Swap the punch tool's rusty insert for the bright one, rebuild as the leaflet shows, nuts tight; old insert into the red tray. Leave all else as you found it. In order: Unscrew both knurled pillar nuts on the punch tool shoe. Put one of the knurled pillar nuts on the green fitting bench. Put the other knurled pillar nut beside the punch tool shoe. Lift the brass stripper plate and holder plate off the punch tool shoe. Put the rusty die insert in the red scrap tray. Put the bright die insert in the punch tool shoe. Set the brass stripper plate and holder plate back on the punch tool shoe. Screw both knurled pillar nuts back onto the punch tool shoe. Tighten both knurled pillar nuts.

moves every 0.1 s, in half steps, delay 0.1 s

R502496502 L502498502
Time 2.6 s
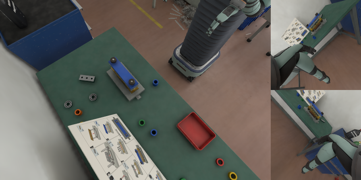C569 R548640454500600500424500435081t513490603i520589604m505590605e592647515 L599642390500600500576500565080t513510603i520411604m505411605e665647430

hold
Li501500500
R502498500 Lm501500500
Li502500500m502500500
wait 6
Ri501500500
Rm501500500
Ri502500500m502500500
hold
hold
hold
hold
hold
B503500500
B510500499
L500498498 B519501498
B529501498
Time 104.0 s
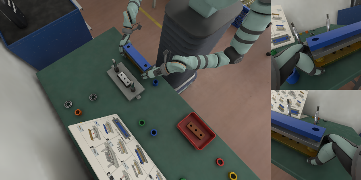C569 R483679381531583453422494438040t513513605i520569606m505562605e508641488 L510679346460582541580509560040t513487605i520432605m505437605e619650355

Rt500511499
Rt501512498i499496499m500495498
R502490502 L502492502
R502482502t501511498 L502484502
R502470502t501510499i500496500m500495499 L502470500
R502456502 L502456500
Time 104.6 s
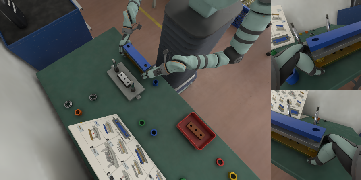C569 R483678381531583453422494438039t512514604i520569605m505562605e508641488 L510678346460582541580509560040t512487605i520432605m505436605e619650355

R502444502t502511498 L506440499
R501428504 L506428501
R501420504 L504424499
R501418504 L502420500
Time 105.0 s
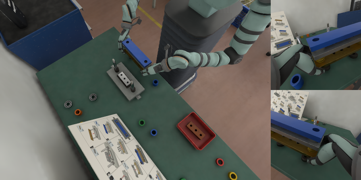C569 R483665382531583453422494438039t512514604i520569605m505562606e504638489 L510665346460582541579509560040t512487605i520432606m505436605e617650353

R500418502 L502420500
R502418502 L504418499
R497422494 L499422492
R489426482 L491426479
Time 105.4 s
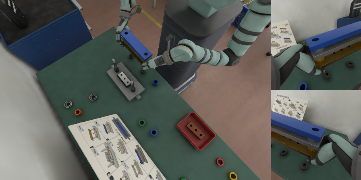C569 R483648381531583453422494438039t512514604i520569605m505562606e497634487 L510649346460582541580509560040t512487605i520432606m505436605e611648349

R478440467 L482442464
R470462450 L474464450
R464482441 L468482440500498500500
R464490439 L465490437e468480475
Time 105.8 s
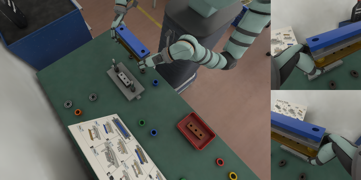C569 R477639372531583453422494438039t512514604i520569605m505562606e490630475 L504639337460582541580508560040t512487605i520432606m505437605e603643341

R464494441 L466494439t503488498m500504499e468478477
R464496443 L468494442e469476473
R467498449498498500500 L471496446e473478474
R473500458 L476502455e476482480
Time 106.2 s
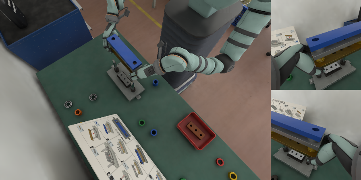C569 R469640358532583454422495437039t512514604i520569605m505562606e486627462 L496640323460582541579508560040t513487605i520432606m505436605e596639335

R483506472 L485506470e486488488
R494512491 L496510487e496496499
R500508502 L502508500e500502502
L505500503e500502502
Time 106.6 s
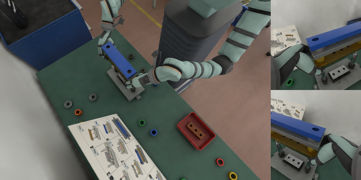C569 R465643353532582453423494437039t512514604i520569605m505562606e487627459 L492643317460582541579508561040t513487605i520432606m505436605e594638334

Le500498498
hold
hold
R505504503 L506502501498500500500
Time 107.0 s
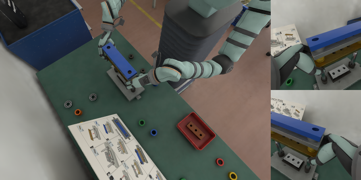C569 R465643353532582453423494437039t512514604i520569605m505562606e487627459 L492644318460582541579509561040t513487605i520432606m505436605e594638334

R505516503 L506514501
R503520506 L504518501
R503520506 L504520501
R503520504 L505520503
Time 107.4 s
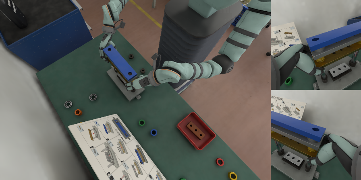C569 R465648353532582453423494437039t512514604i520569605m505562606e489629459 L492648318460582540579509561040t513487605i520432606m505436605e596639336

R503520504t502510499i499495500m500494498 L504520501
R503522504 L504522501
R503524504 L504524501
R503528504 L504528501
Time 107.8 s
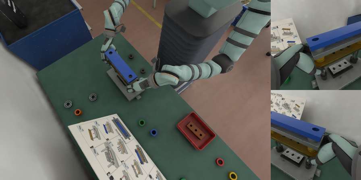C569 R465655353532582453423494437039t513513604i519569605m505562605e491631459 L492655318460582540579509561040t513487605i520432606m505437605e597640337

R501536504 L502536502
R501538504 L504538501
R503538504 L504538501
R503532504 L504532501
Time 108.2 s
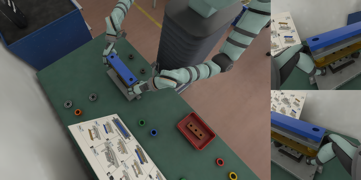C569 R465665353532582453423494437039t512513605i519569605m505562605e493633459 L492665318460582540579509560040t513487605i520432606m505437605e598642339

R503526504 L504526501
R501518504 L504518501
R501512504 L504512501
R503502504
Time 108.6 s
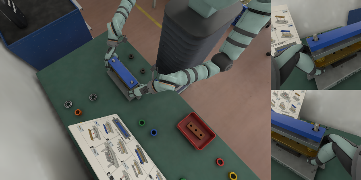C569 R465672353532582453423494437039t513513605i519569605m505562605e495635458 L493672318460582540579509561040t513487605i520432606m505436605e598642341

hold
L502496502
Lt501489498
R502500502t501508499i500497500m501496499 L502500502t500492499i499505499m500503499
Rt500503500i500499500m500499500 L502498502t500497500i500502500m500501500
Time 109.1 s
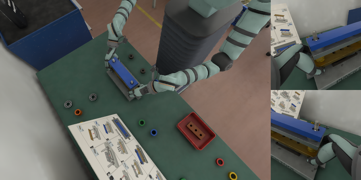C569 R465672353532582453423494437039t513514605i519569605m505561605e495635458 L493673318460582540579509561039t513487604i520432606m505437605e598642341

R502496502t500499500i500501500m500501500 Lt500501500i500499500m500499500
Rt500498500i500501500m499502500 L500494500t500502500i500499500m500498500
R500494502t500498500i500502500m500502500 L502494500t500502500i500498500m500498500
R497494507t500497500i500502500m500503500 L505494495t500502500i500498500m500497500
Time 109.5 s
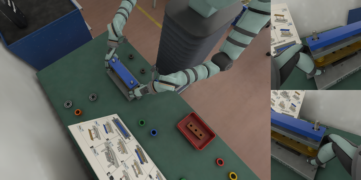C569 R465673353532582453423494437042t513512605i520570606m505563605e495635458 L493672318460582540579509561043t513489604i520430605m505435605e598642340

R490492514t500494500i500505500m500508500 L510494488t500506500i500495500m500492500
R485488523t500492500i500507500m500513500 L517490481t500509500i500494500m500490500
R481480530i500504500 L522482476t500507500i500497500m500493500
R481468533t500497500i501500500m501505500 L526470475t500503500
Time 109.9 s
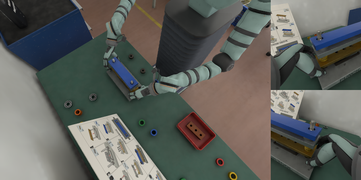C569 R463671356532582453423494437054t513507605i520575606m505571605e494634460 L495672315460582540579509561054t513494604i520426605m505428606e599642339

R490462538i500498500m501500500 L533464480
R522470549 L552470506t500499500
R556482560502500502500 L571482535
R575492561505494505500 L580490554
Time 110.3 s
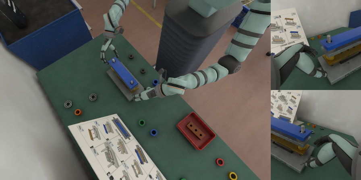C569 R464665366531583453422494437059t513504605i520575606m506575605e494634474 L504665313460583540579509561059t513497604i520425605m505425605e611643338

R575498552510488511500 L577494562500502500500
R556502531516484514500 L556500568493508495500e549516539
R534504509519480517500 L531504568484514490500
R520504501521478519500 L501504557482518487500
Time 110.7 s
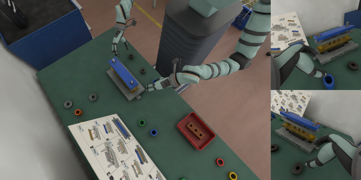C569 R478665376527589464429493430059t513504605i520575606m506575605e496635480 L519665327463585537581510557059t513497604i520425605m505425605e623647346

R518502501521478519500 L481504546479520485500
R520502501521478519500 L475502543477522485500
R524502500521478519500 L475500543477522485500
R525500502519478519500 L475500545477520485500
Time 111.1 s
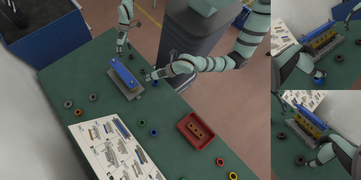C569 R481667376517597483443496418059t513504605i520575606m506575605e492632476 L515667337478594527590509542059t513497604i520425605m505425605e616647345

R523502502519478519500 L475500543477520485500
R522506500519480517500 L475500543477520485500
R520512499519482515500 L475502543477520485500
R512526500512488510500 L476508540478520487500
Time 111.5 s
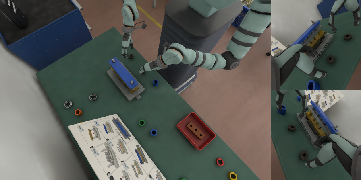C569 R486669377505600499457502410059t513504605i520575606m506575605e490631471 L510668346492599512596505527059t513497604i520425605m505425605e605646345

R506534501505496505500 L480514536480518489500
R505522503 L488526524489512492500
L496532511
R502498500 L502520502
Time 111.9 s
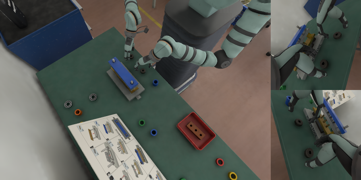C569 R487675377501600504460504408059t513504605i520575606m506575605e491632471 L506673352500600500599500516059t513497604i520425605m505425605e600645346

L504504499
R502496500
hold
R502498502t500502500i500499500m500497500 L500500500498500500500t500497500i500502500m500503500
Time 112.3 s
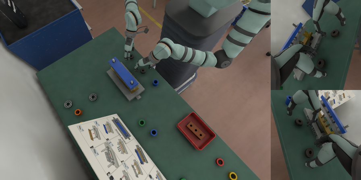C569 R487675377501600504460504408059t513504605i520575606m506575605e491632471 L506675352500600500599500516059t513497604i520425605m505425605e601645346

R504510499t500504500i500496500m500495500 L497510496t500495500i500505500m500505500
R506520499t500504500m500495500 L497518494500500500500t500495500
R504518499t500504500i500496500m500495500 L499518496t500495500i500505500m500505500
R502512500t500504500i500496500m500495500 L502512500t500495500i500505500m500505500
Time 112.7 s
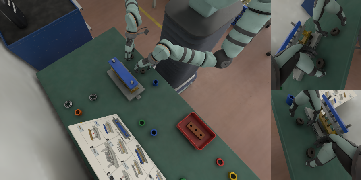C569 R487678377501600504460504408051t513507605i520572606m506570605e493633471 L505678351500600500599500516050t513492604i520429605m505430606e601645346

R502506502t500504500i500496500m500495500 L502506500t500496500i500505500m500505500
Rt500504500i500496500m500495500 Lt500496500i500505500m501505500
Rt500504500i500495500m500495500 Lt500496500i500505500m501505500
Rt500504500i500495500m500494500 L502496502t500496500i500505500m500505500
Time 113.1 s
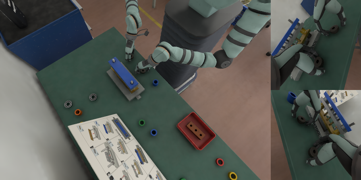C569 R487679377501600504460504408041t513512605i520567606m506564606e493633471 L505680351500600500599500516039t513487604i520435605m505436606e601645346

Rt500504500i500495500m500494500 Lt500496500i500506500m500506500
Rt500504500i500494500m500494500 Lt500496500i500506500m500506500
Rt500504500i500494500m500494500 Lt500496500i500506500m500506500
Rt500505500i500494500m500494500 Lt500496500i500506500m500506500
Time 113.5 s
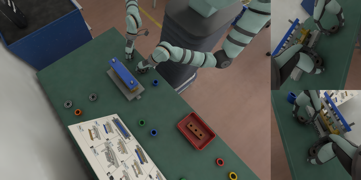C569 R487679377501600504460504408030t513516605i520560606m506557606e493633471 L505680351500600500599500516028t513483605i520442606m506442606e601645346

Rt499500500i500494500m500499500 Lt500496499i499502499m500502499
Rt500502500i500498500m500498499 Lt500490498i499503499m500503498
Rt500508499i500497499m500495498 Lt501484496i499505498m499505497
Rt501515497i500495498m499493497 Li499507498m499507497
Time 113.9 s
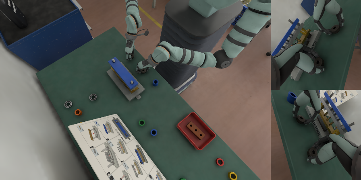C569 R487679377501600504460504408027t513516605i520556606m506555606e493633471 L505680351500600500599500516026t513482604i520444605m506444605e601645346

Rt502518496i499493498m499492497 Lt501484496i499508498m500508497
Ri499493498
Rt501517496i499492498m500491497
R502494500 L502494500
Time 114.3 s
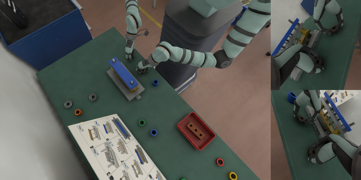C569 R487679377501600504460504408025t513518605i520556605m505554605e493633471 L505680351500600500599500516024t513481604i520444605m506444605e601645346

R502492500 L502492500
R502490500 L502490502
R502484502 L500484502
R502466502 L500470502
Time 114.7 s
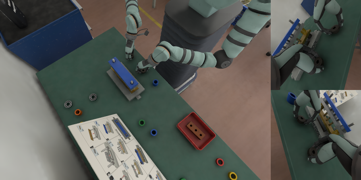C569 R487678377501600504460504408025t513518605i520556605m505554606e493633471 L505678351500600500599500516024t513481604i520444605m506444605e601645346

R502448500 L502452502
R500426500 L502430500
R502406500 L502414500
R502396500e461460486 L502404500
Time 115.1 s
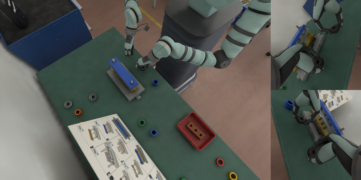C569 R487668377501600503460504409025t513518605i520556605m505554606e490631470 L505669351500600500599500516024t513481604i520444605m506444605e599645345

R500396500500498500500e458454480 L500400500e463474470
R495400493500490500500e460452476 L497400492500494500500e455466463
R489412482502480500500e463452472 L492410479500488500500
R481444473502472500500 L483438460500478500500
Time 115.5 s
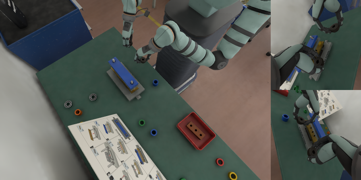C569 R487646376501600503463503407025t513518605i520556605m505554606e481621467 L505648350500600500598500517024t513481604i520444605m506444605e591640341

R477476469500468500500 L475468445500470500500
R474492468498466500500 L474488441500466500500e476476480
R474498468498464500500 L476496441500466500500e480476479
R476498467500464500500 L476498439498466500500e480480487
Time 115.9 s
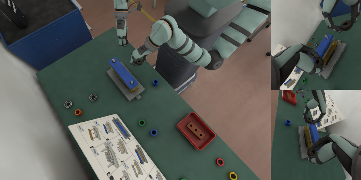C569 R480639369500600504489504401025t513518605i520556605m505554606e477615459 L499640337500600500591500541024t513481604i521444605m506444605e582634337

R476498467500464500500 L476500439498466500500e479476483
R476498467498464500500 L476500443498468500500e479474481
R477498469498466500500 L477502447498470502500e478476487
R475498470500466500500 L484512462500478502500
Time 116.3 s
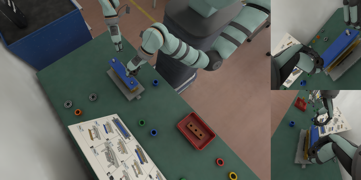C569 R474640361500600504517504402025t513518605i520556605m505554606e477612451 L493640324501600500578499562024t513481604i521444605m506444605e577629334

R475498470500464502500t502517496i498491498 L492518479500488500500
R477498469500464502500 L501514492498494500500
R479498471498468502500
R486508478498476500500
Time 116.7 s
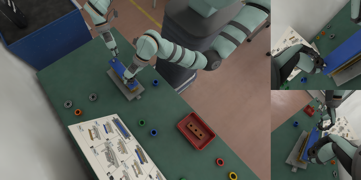C569 R468640354499600504543504410025t513518605i520556606m505554606e478607439 L491644319500600500573500569024t513481604i521444605m506444605e577628334

R494518489500486500500 L502496502
R499512496500494502500
R500502502 Lt502485497i498509498
hold
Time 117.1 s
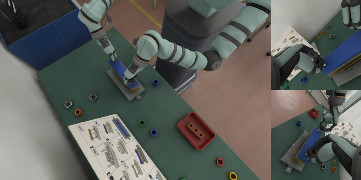C569 R467643351498600503552504415025t514518605i520556606m505554606e480606435 L491644319500600500573500569024t513481604i520444605m506444605e577628334

hold
R504500497 L502500502
R503504495 L502502500
R501504496 L502502500
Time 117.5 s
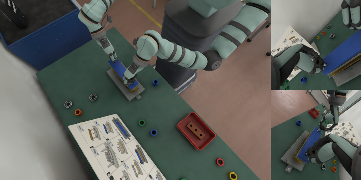C569 R467644351498600503551504414025t514518605i520556606m505554606e480607435 L491644320500600500573500569025t513482605i520444606m506444605e577628334

R502502498 L500502500
R502500502 L502500500
L504498501
R505498503
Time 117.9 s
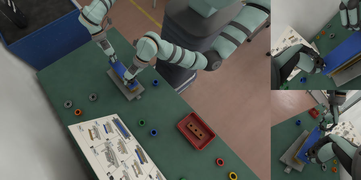C569 R466645350498600503551504414025t514518605i520556606m505554606e481607434 L491645319500600500573500569025t513482605i520444606m506444605e578629334

R505498503 L505496503
R503498504 L503496504
R501496504 L501498504
R501496504
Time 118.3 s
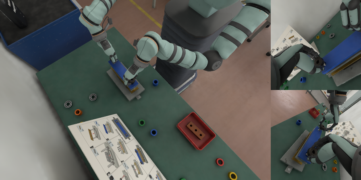C569 R467646351498600503551504414025t514518605i520556606m505554606e481607435 L491645319500600500573500569024t514481605i520444606m506444605e578629334

R500498502 L500498502
L500500502
R502500502 L502502502
hold
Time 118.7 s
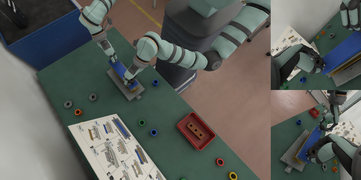C569 R466646350498600503551504414025t514518605i520556606m505554606e481607435 L491646319500600500573500569025t514482605i520444606m506444605e578629334

hold
Rt500517496i499491497m500492497 L502496502
hold
hold
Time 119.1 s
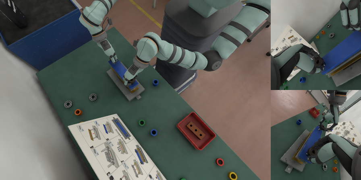C569 R467646351498600503551504414025t514518605i520556606m506554606e481607435 L491646319500600500573500569025t514482605i520444606m506444605e578629334

hold
R502496502 Lt500484496m499507498
L503496504
hold
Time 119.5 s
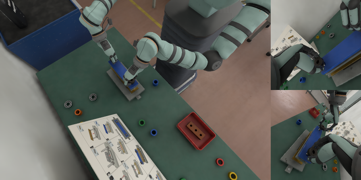C569 R467646350498600503551504414025t513518605i520555605m506554606e481607435 L491646319500600500573500569024t513481604i520444606m505444605e578629334

hold
R502500502 L502500502
R502504502 L502504502
R502506502 L502506502
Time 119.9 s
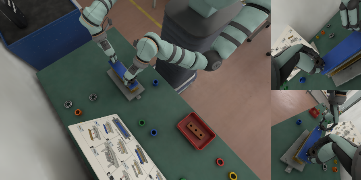C569 R466647350498600503551504414025t513518605i520555605m506554606e481608434 L491647320500600500573500569024t512481604i520444606m505444605e578629334

R502504502 L502506502
R502502502
hold
hold
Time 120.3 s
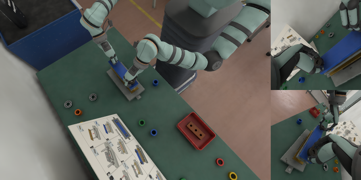C569 R467648350498600503551504414025t513518605i520555605m506554606e481608434 L491648319500600500573500569024t512481604i520444606m505444606e578629334

R504498499t500513497i499494498m499494498 L500496500t501489498i499507498m500506498
R506496497t500504499i500498499m500498499 L498496498t500496499i500502499m500502499
R509496492t501500500i500501500m500501500 L493496493t500501500i500499500m500499500
R512496486t501500500i500502500m500502500 L488496488i500498500m500498500
R513496482t500501500i500503500m500503500 L485496484t501499499i500496500m500497500
